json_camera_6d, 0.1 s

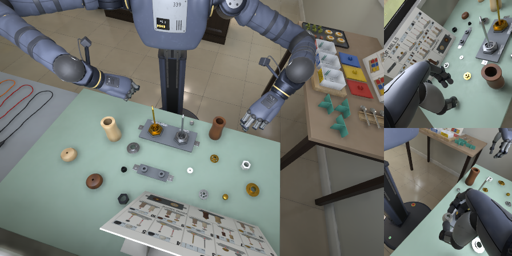R -250 -142 712, -9 16 98, 100 5 8, 9, tips 18 30 107, 18 62 108, 6 44 65, -10 42 58, -21 41 53. L 205 -17 658, -9 55 83, 76 -51 41, 27, tips 15 -26 124, 24 -68 125, 6 -68 125, -10 -41 66, -21 -39 59. Base. Camera 711, 9 -55 -83
{"right": {"position": [-0.250, -0.142, 0.712], "rotation": [0.031, -0.985, 0.167, 0.996, 0.045, 0.079], "gripper": 0.009, "thumb": [0.018, 0.030, 0.107], "index": [0.018, 0.062, 0.108], "middle": [0.006, 0.044, 0.065], "ring": [-0.010, 0.042, 0.058], "little": [-0.021, 0.041, 0.053]}, "left": {"position": [0.205, -0.017, 0.658], "rotation": [-0.648, -0.665, 0.371, 0.757, -0.506, 0.414], "gripper": 0.027, "thumb": [0.015, -0.026, 0.124], "index": [0.024, -0.068, 0.125], "middle": [0.006, -0.068, 0.125], "ring": [-0.010, -0.041, 0.066], "little": [-0.021, -0.039, 0.059]}, "base": [0.000, 0.000, 0.000]}

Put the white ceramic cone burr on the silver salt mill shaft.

{"right": {"position": [-0.203, -0.127, 0.691], "rotation": [-0.056, -0.986, 0.158, 0.991, -0.035, 0.132], "gripper": 0.005, "thumb": [0.018, 0.032, 0.105], "index": [0.019, 0.057, 0.106], "middle": [0.006, 0.044, 0.066], "ring": [-0.010, 0.042, 0.059], "little": [-0.021, 0.040, 0.053]}, "left": {"position": [0.205, -0.017, 0.658], "rotation": [-0.648, -0.666, 0.370, 0.757, -0.505, 0.415], "gripper": 0.027, "thumb": [0.016, -0.026, 0.124], "index": [0.024, -0.068, 0.125], "middle": [0.006, -0.068, 0.125], "ring": [-0.010, -0.040, 0.065], "little": [-0.021, -0.039, 0.059]}, "base": [0.000, 0.000, 0.000]}
